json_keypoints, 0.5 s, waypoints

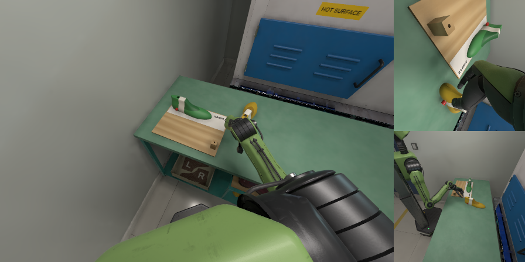R 443 -353 89, 19 -76 -62, 82 47 -34, 15, tips 15 26 125, 16 68 125, 7 43 74, -10 40 66. Base. Camera 117 -23 657, 53 -18 -83, -31 -95 0
{"arm": {"points": [421.1, -261.8, 162.9, 429.1, -361.8, 94.6, 457.8, -345.2, 82.8], "thumb": [14.9, 25.5, 124.5], "index": [15.5, 68.0, 125.1], "middle": [6.6, 43.4, 73.9], "ring": [-10.0, 39.9, 65.9]}, "base": [0.0, 0.0, 0.000]}

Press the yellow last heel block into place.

{"arm": {"points": [409.8, -273.5, 107.9, 428.6, -378.7, 50.5, 453.0, -359.7, 34.3], "thumb": [14.9, 25.9, 124.6], "index": [15.5, 68.4, 125.0], "middle": [5.7, 43.2, 73.6], "ring": [-10.0, 39.9, 66.0]}}
